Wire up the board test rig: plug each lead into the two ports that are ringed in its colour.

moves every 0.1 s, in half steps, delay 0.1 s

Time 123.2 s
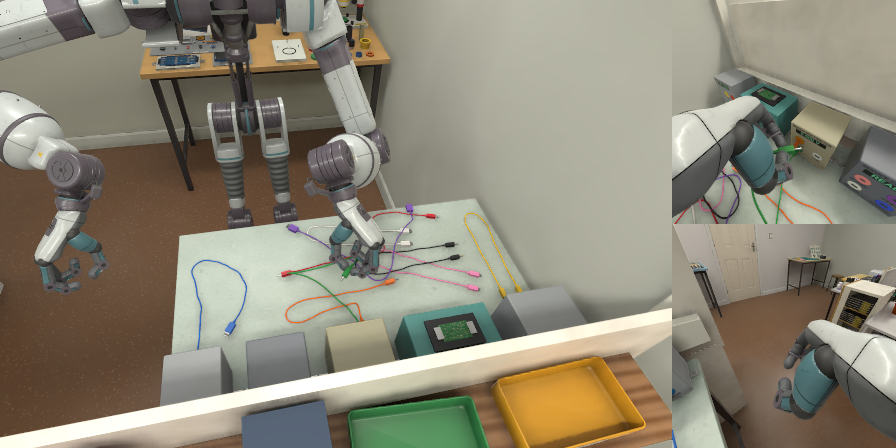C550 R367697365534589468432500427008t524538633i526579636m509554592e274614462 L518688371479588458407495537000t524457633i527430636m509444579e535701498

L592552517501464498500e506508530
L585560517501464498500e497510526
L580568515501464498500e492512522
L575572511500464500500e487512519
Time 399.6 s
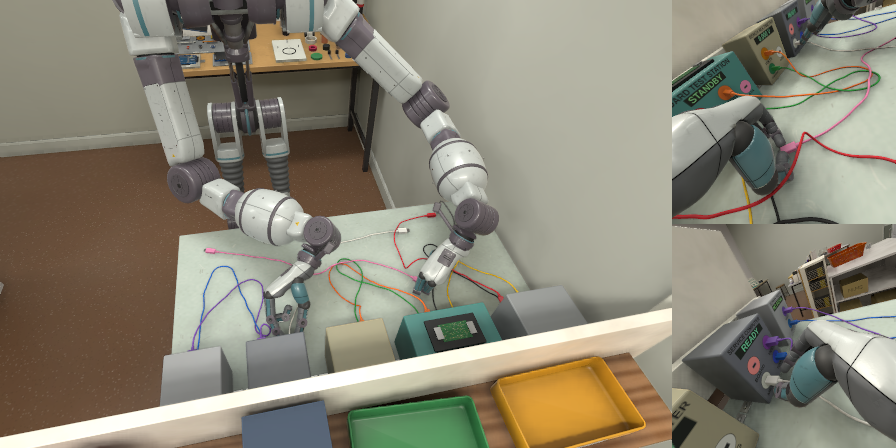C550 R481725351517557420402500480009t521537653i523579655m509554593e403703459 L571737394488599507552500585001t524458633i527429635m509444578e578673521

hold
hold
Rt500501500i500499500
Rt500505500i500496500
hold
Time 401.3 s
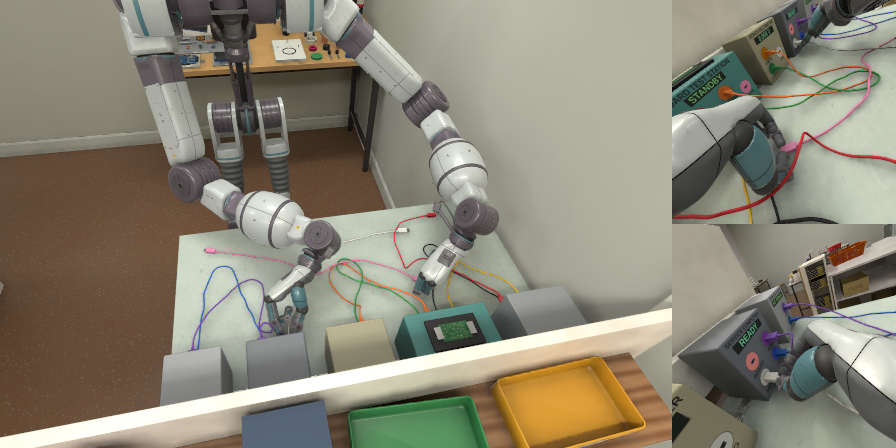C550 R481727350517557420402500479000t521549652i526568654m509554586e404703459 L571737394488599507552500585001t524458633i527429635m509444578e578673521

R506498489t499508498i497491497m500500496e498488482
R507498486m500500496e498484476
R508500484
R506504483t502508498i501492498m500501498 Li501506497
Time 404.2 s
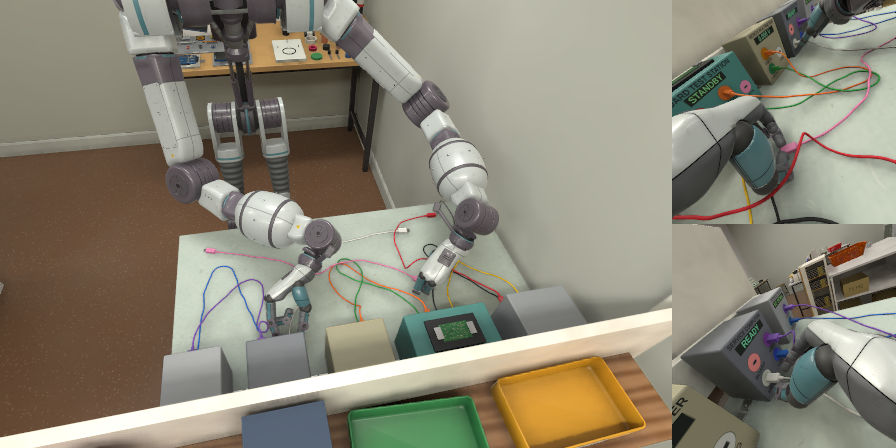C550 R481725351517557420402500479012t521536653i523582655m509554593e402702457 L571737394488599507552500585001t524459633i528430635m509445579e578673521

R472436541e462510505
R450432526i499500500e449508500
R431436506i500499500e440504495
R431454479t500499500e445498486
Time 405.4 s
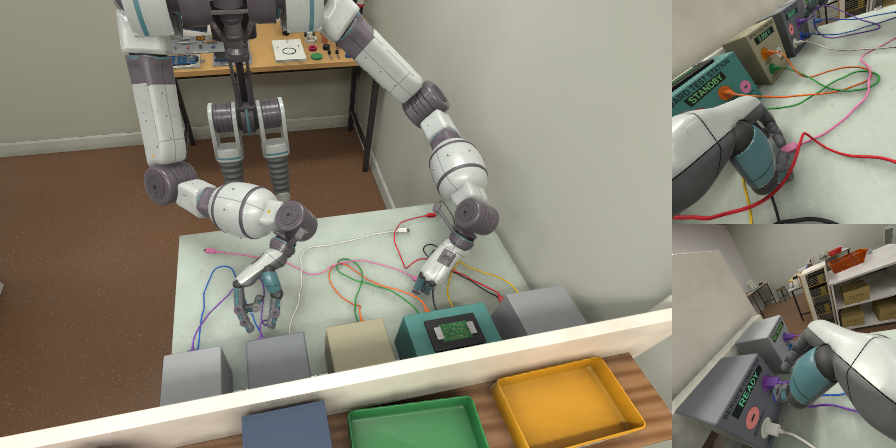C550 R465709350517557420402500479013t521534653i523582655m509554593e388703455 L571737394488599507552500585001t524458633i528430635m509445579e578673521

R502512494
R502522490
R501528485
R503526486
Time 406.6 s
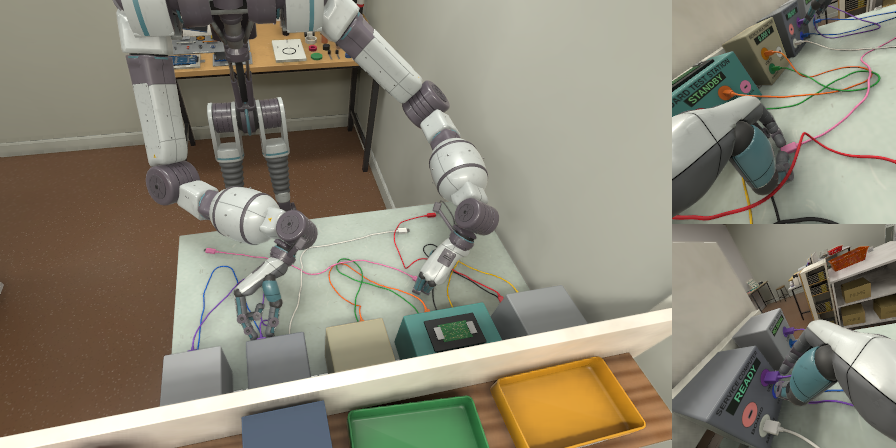C550 R465715347517557420402500479003t521541653i524574655m509554593e389703455 L571737394488599507552500585001t524458633i528430635m509445579e578673521

Rt500503500i500497500
Ri501495499m500500499
Rt501510497i502487496m500500496
Rt501512496i502486495m500499496
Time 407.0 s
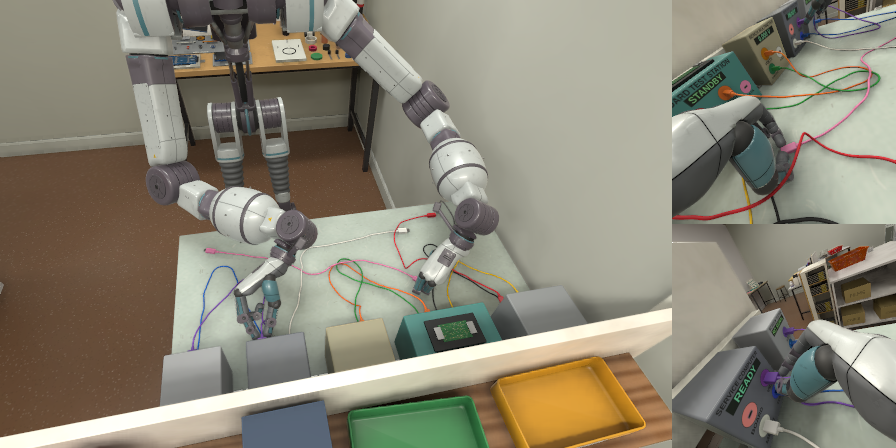C550 R465715347517557420402500479000t521544653i524571655m509554593e389703455 L571737394488599507552500585001t524458633i528430635m509445579e578673521

Rt501504499i501495499m500500496
Rt500502500i500498500m500500496
Rm500500496
Ri500496499m500500496
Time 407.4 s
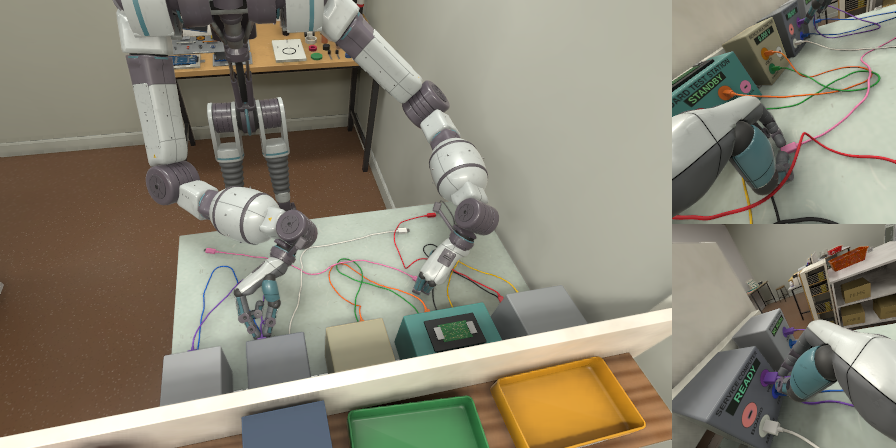C550 R465715347517557420402500479000t521545653i525568655m509554587e389703455 L571737394488599507552500585001t524458633i528429635m509445579e578673521

R501502496m500500497
R505502493
R506500489i500497499m500500501
R507500486t500502499i500498499
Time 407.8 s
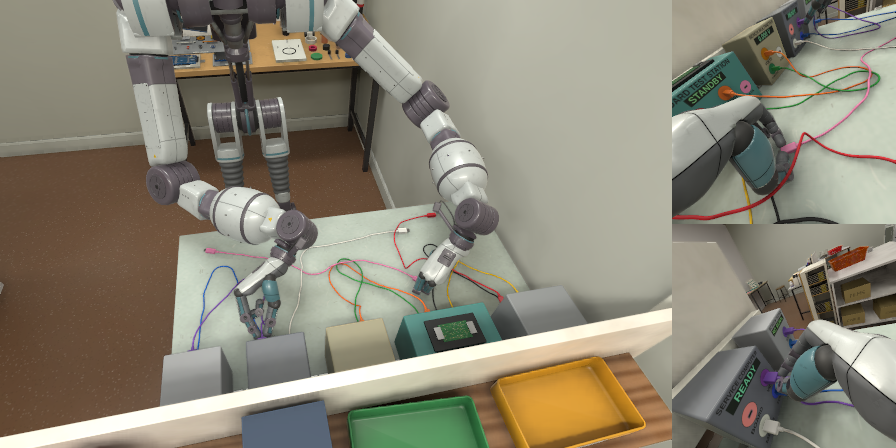C550 R466715347517558420402500480000t521545653i525568655m509554584e389703455 L571737394488599507552500585001t524458633i528429635m509445579e578673521

R506500483i500498500m500500503
R507502481i500498500
R508502479t501500500m500500503
R508502479
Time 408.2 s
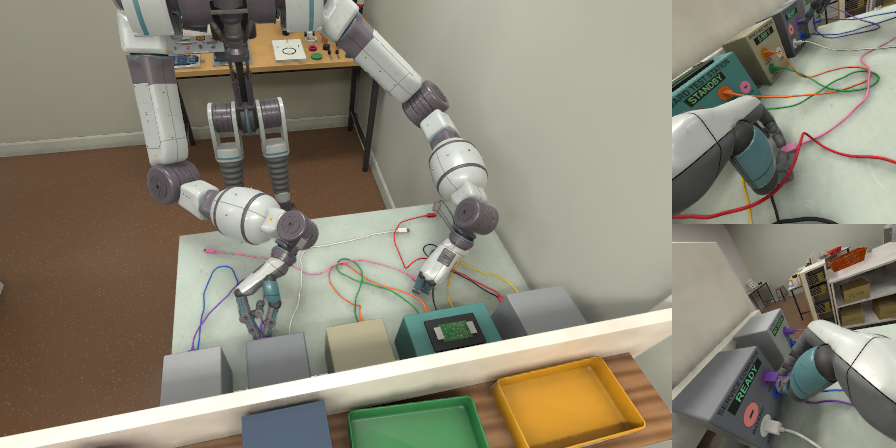C550 R466714347516558420402500480000t521546652i524569655m509554587e390703455 L570737394488599507552500585001t524458633i528429636m509445579e578673521

R508502478m500500502
Ri500498499m500500502
Lt500496499i500504498
hold
Rm500500501 Lm500500501
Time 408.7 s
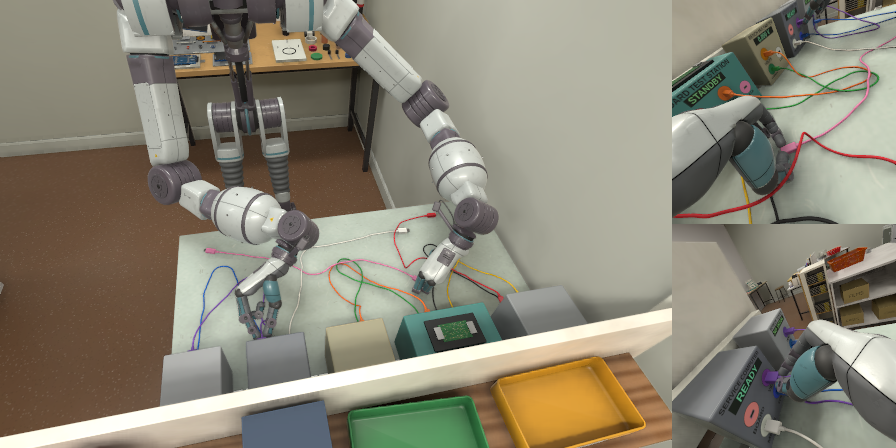C550 R466714347516558420402500480000t521546653i524570655m509554590e390703455 L570737394488599507552500585001t524458633i527429636m509445579e578673521

Lm500500502
R505502481e496492488
R503502486
R504502491
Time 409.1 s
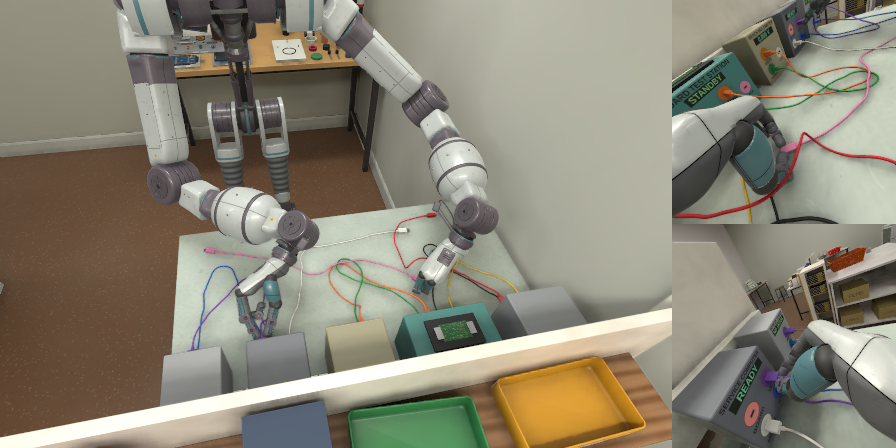C550 R466714347516558420402500480000t521546653i524570655m509554590e390703454 L570737394488599507552500585001t524459633i527429636m509445581e578673521

R503502497 Lt501495498i501505498
R503500499t500499501i500499500m500500501 Lt501494498m500500499
Rt500494501i500504500 Li501506497m500500498
Rt500490501i499510500m500500502 Lt500493498i501507497
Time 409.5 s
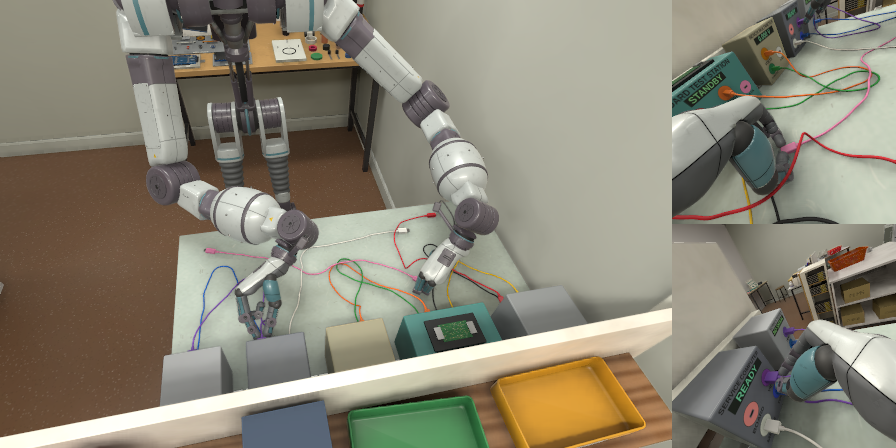C550 R466714347517558420402500480000t521545653i524570656m509554591e389703455 L571737394488599507552500585001t524458633i527429636m509445581e578673521

Rt500489500i499512499 Lt500492497
R501502498i499512500 Lt501492497
Ri499506500
R500500500i499501500
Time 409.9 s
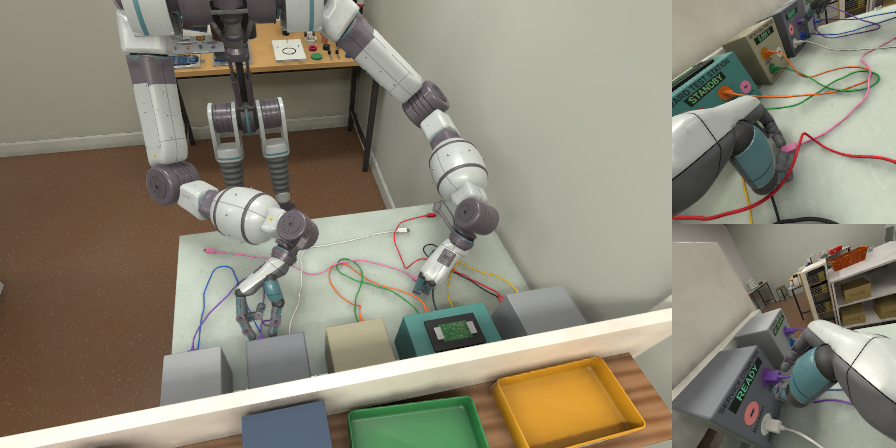C550 R466715347517558420402500479014t521535653i523583655m509554593e389703455 L571737394488599507552500585001t524458633i527429635m509445579e578673521

Ri500499500
hold
hold
Ri500499500 L502490494
L504474489
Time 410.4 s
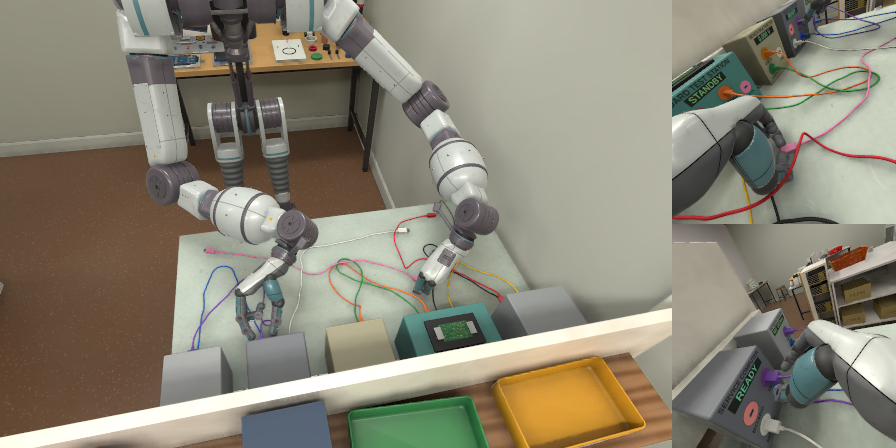C550 R466714347517557420402500479014t521534653i523583655m509554593e389703455 L571737394488599507552500585001t524458633i527429636m509445579e578673521

L504452484500498500500t501494498
L500438487500496500500t501496499i501505498
L494424493500492500500i501504498
R499498504 L492416499500490500500m500500501
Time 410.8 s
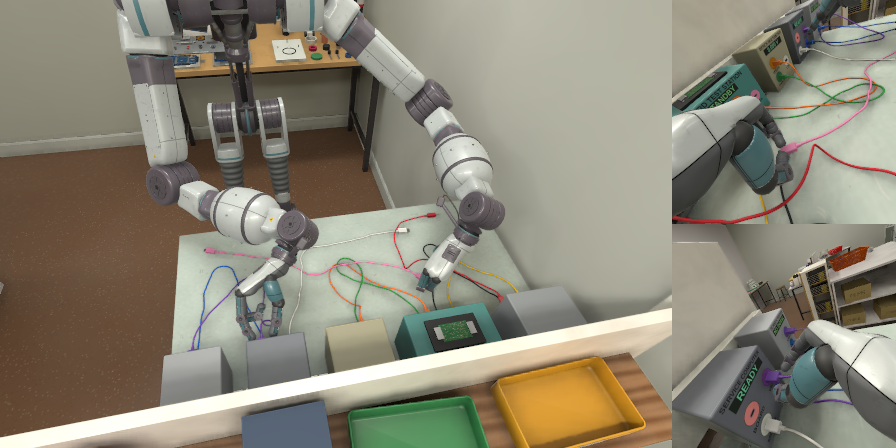C550 R466714347517557420402500479014t521534653i523582655m509554593e389703455 L571727391488599507551500586001t524458633i527429636m509445579e580670519

R498488512 L482412504500490500500t500496498m500500502
R495476524 L471418508500490500500
R492462538501496498500 L451432512500490500500t501495498i501505497m499500500
R490458550501488498500e459510512 L435448514500490500500t501494498i501506497m500500499
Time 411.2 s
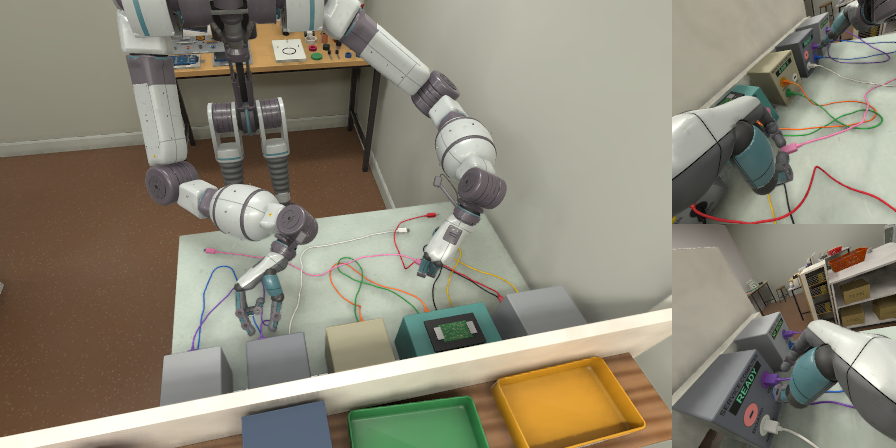C550 R465711350517557420402500479014t521534653i523582655m509554593e388703455 L567710392488599506544500590001t524458633i527429636m509445581e584665523

R492466567500478496500e434514522 L419466517501490503500t501493497m500500498
R497480582498470493500e418518536 L415478517501490503500i501507496
R501494594499464491500e412520548 L412490518500490500500t501492497
R506502598499460491500e406518550 L412498518500490500500
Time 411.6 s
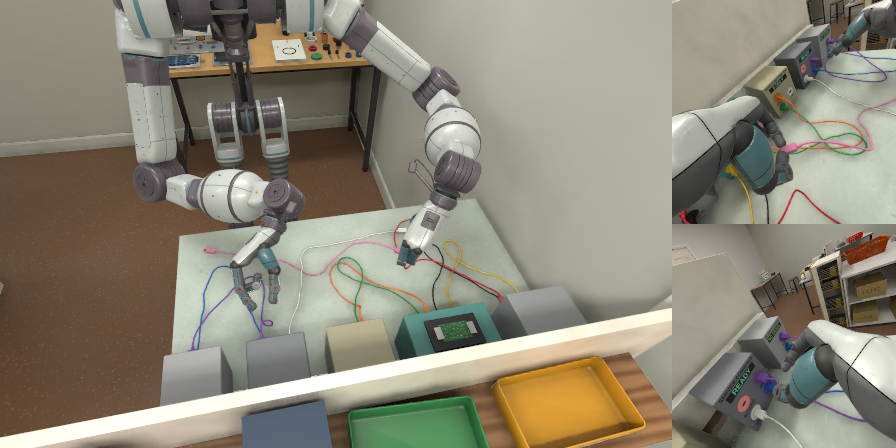C550 R465705364532556424407504464014t521534653i523582655m509554593e377706460 L551704395487599505537500593001t524458633i527429636m509445579e585664526

R509506602500458489500e407512549 L412506518500490500500
R510508600502458490500e406504546 L413512516499492502500
R510508598502460490500e408496540 L415526517499492502500
R510510598502460490500e409490537 L418536519502490501500
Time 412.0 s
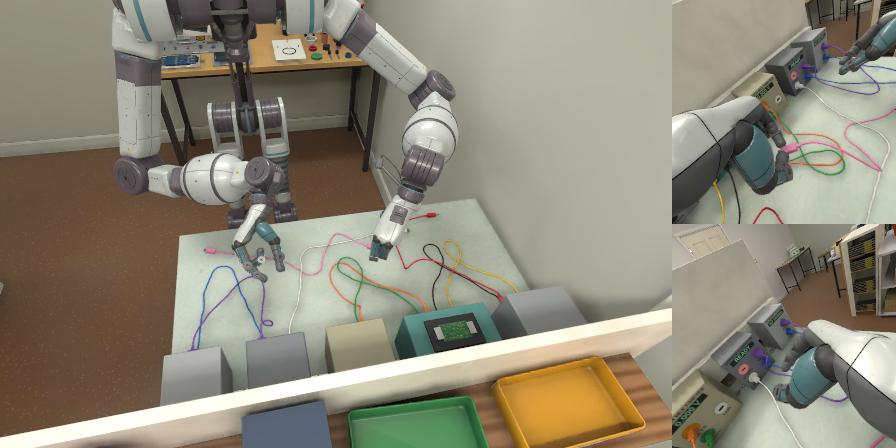C550 R468706385555554436421510439014t521534653i523582655m509554593e359709470 L533705399487599504531500595001t524458633i527429636m509445579e583668528

R512512599502458490500e411488533 L424546521502490501500
R517514596504458491500e416482526 L427550518500490500500
R527522589503458493500e431480519 L429554518500490500500
R540532575503458493500e448482508 L430552516500490500500t501495498i501506497
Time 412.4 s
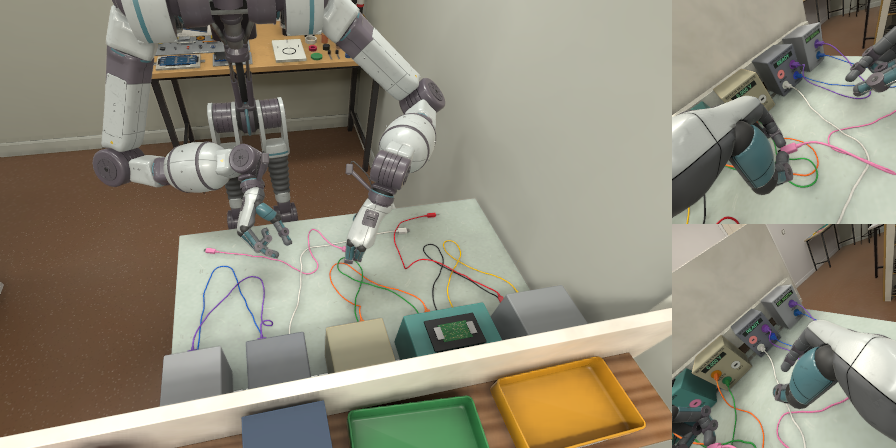C550 R471708406574551455441515421014t521534653i523582655m509554593e342707477 L518714402486599504524500597001t524458633i527429636m509445579e577676530

R553548541503464493500e475488493 L436552517500492500500t501497499i501504498
R560554505503472493500e500494478 L443546515498492499500m500500501
R558552488501482496500e520500480 L455534511m500500502
R547550488503492499500e531508490 L467528509
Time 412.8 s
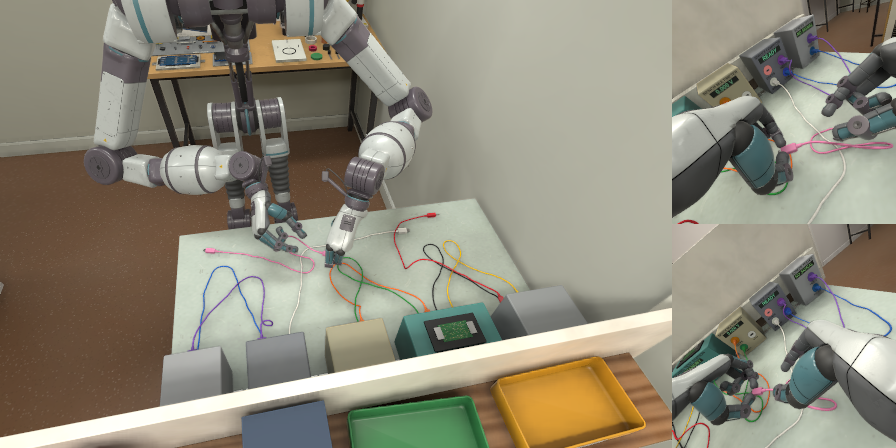C550 R482717413584547473461518410014t521534653i523582655m509554593e337704476 L505724405486599502518500598001t524458633i527429636m509445579e569684532

R536540490 L482512504500498500500
R524532494 L490506503
R512520496
R505508498
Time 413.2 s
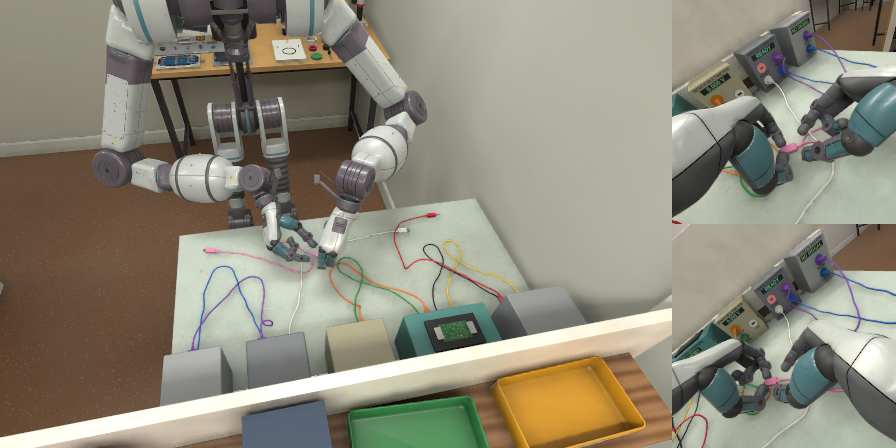C550 R489724412584547475463519409014t521534653i523582655m509554593e342706476 L502726406486599502517500599001t524458633i527429636m509445581e566688533

hold
hold
R507504498497500497500
R514508497496500494500
R518510496495502492500
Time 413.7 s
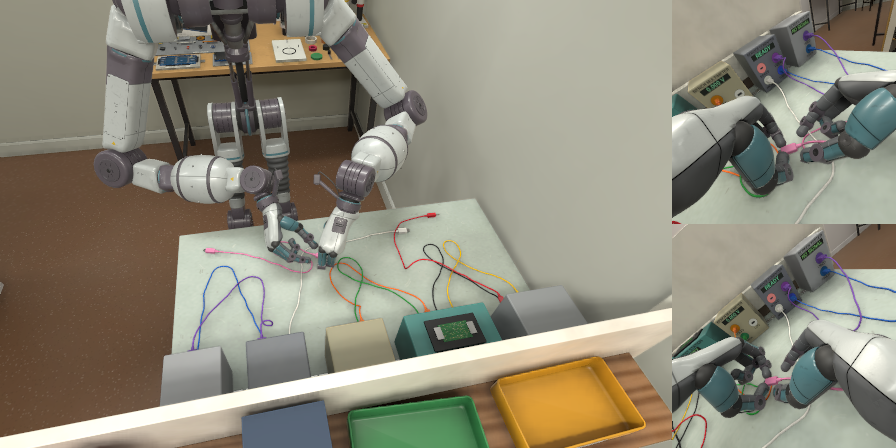C550 R490725412585547475463519409014t521534653i523582655m509554593e343707476 L502726406486599502517500599001t524458633i527429636m509445581e566688533

R519508494495502492500
R518504496
R516502497e515502495
R510498497
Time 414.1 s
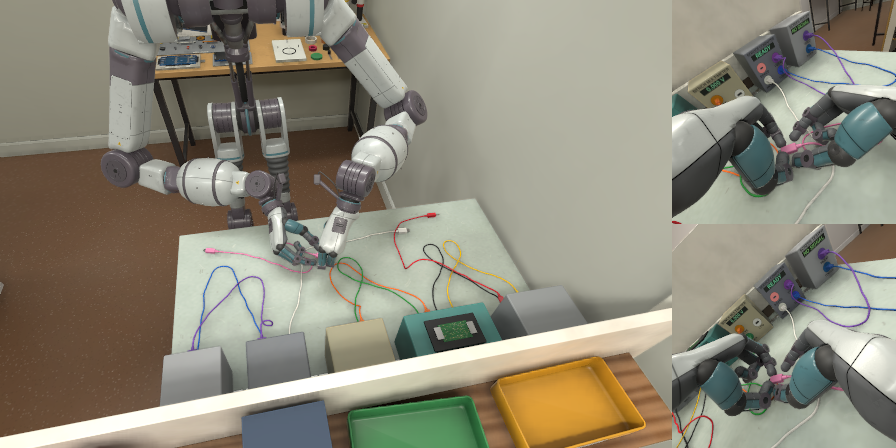C550 R493726411587542473463518409014t521534653i523582655m509554593e347709479 L502726406486599502517500599001t524458633i527429636m509445581e566688533

hold
Rt501500500 Lt502496498m500500501
Rt501502500i500498500
Rt501505500i501495500
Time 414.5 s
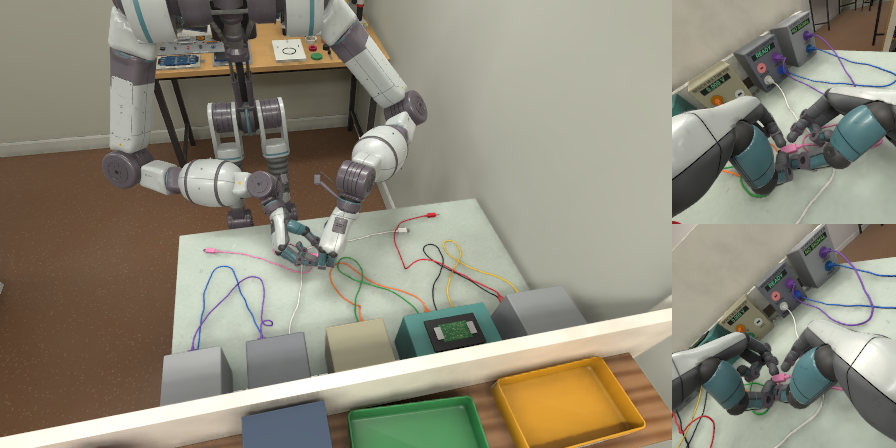C550 R495726410587542473463518409014t521534653i523582655m509554593e347709478 L502726406486599502517500599001t523458633i527429636m509445581e566688533

Lt502495498m500500499
Rt501505500i501495500 Li501506497m500500498
Rt501505500i500495500 Lt501497499i500504498
Rt501505500i500495500 Lt502496499
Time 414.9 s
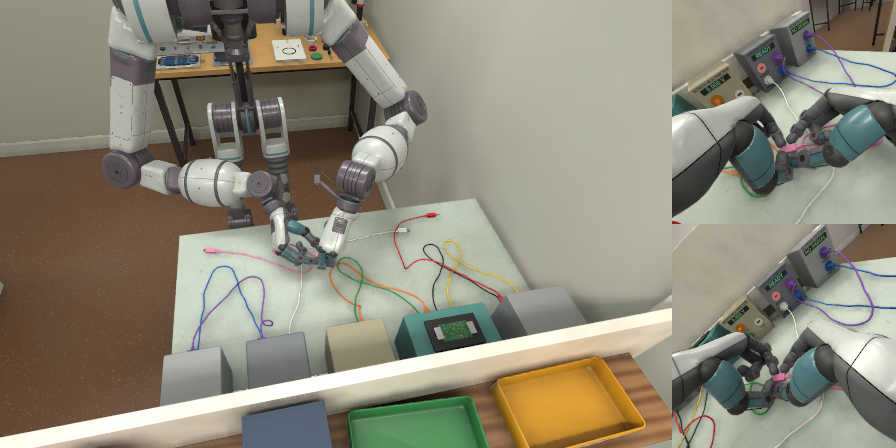C550 R495726410587542473463518409008t520537653i524577655m509554593e347709478 L502726406486599502517500599001t524458633i527429636m509445581e566688533

Rt501505500i500495500 Lt502495498i501505497
Rt501506500 Lt502496499i501505498
Rt501506500i500500499 Lt502495498m500500499
Rt502505499i501495499 Li501506497
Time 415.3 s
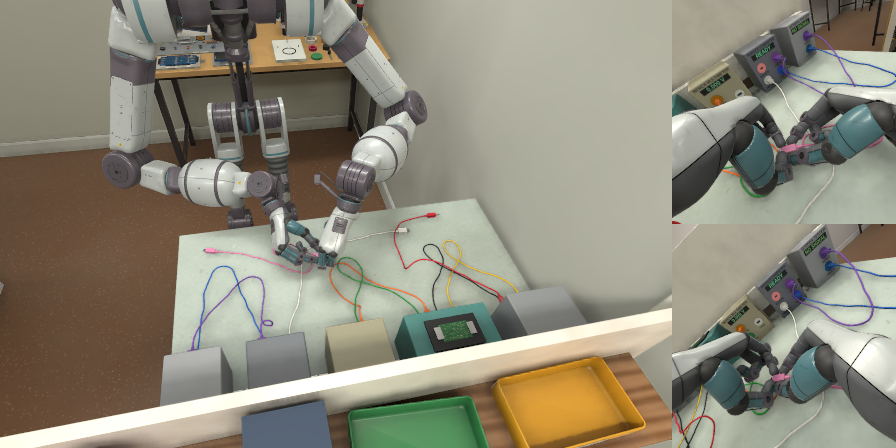C550 R495726410587542473463518409002t520541654i524573656m509554593e347709478 L502726406486599502517500599001t524458633i527429636m509445580e566688533

Rt502510497i502489497m500500498 Lt502494498i501507497
Rt503514495i503483495m500499496 Lt502493497i501507496
Rt503516495i503483495 Li501508496
Rm500500496 Lt502495498i501506497
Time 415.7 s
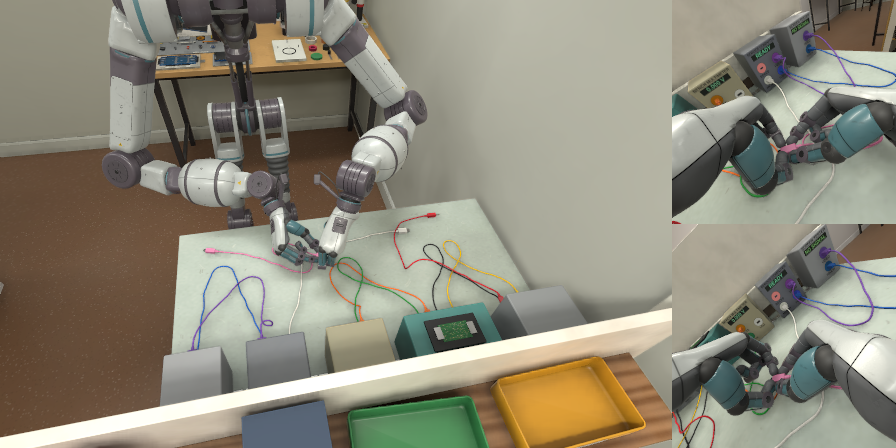C550 R495726410587542473463518409000t520543653i525571655m509554590e347709478 L502726406486599502517500599001t524458633i527429636m509445579e566688533

Rm500500496 Lt502497499i501504498
Ri502484494m500500496 Lt502496499m500500501
R502500501m500500496 Li501505497
Lt502494498i501506497m500499500
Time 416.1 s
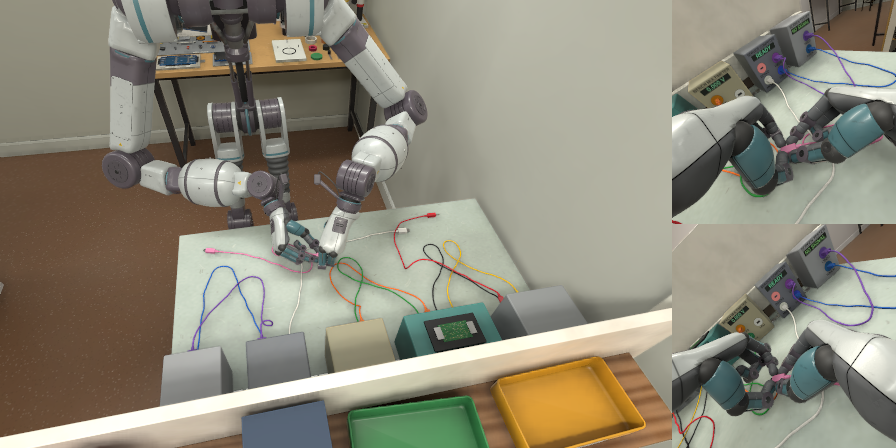C550 R494726410587542473463518409000t520543653i525571655m509554585e347709478 L502726406486599502517500599001t524458633i527429636m509445579e566688533

Rt503521493i503479492m500500496 Lt501497499i500503499m500500499
Rt504523492i504477491m500500496 Lt500499500i500501500
Lt500501500i500499500
Rm500501498
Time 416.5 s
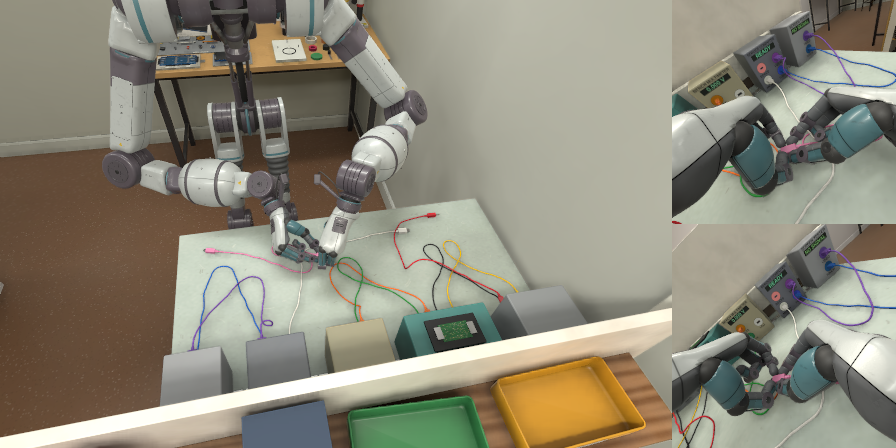C550 R495726410587542473463518409000t520543653i525571655m509554581e348709478 L502726406486599502517500599001t524459633i527429636m509444579e566688533

Lt500501500i500498500
Lt501502500
Lt501506500i500494500
Lt501509500i499490499m500501506
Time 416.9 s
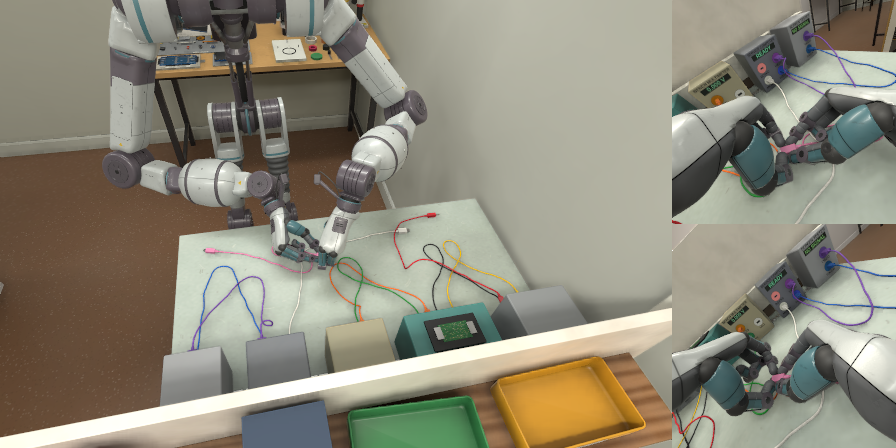C550 R495726410587542473463518409000t520543653i526571655m509555579e348709478 L502726406486599502517500599003t523459633i527427636m509445579e566688533

Lt501508501i499490499m500500507
Lt501506501i499493499m500499509
L504494500i499500500m500500508
L513482499m500501506
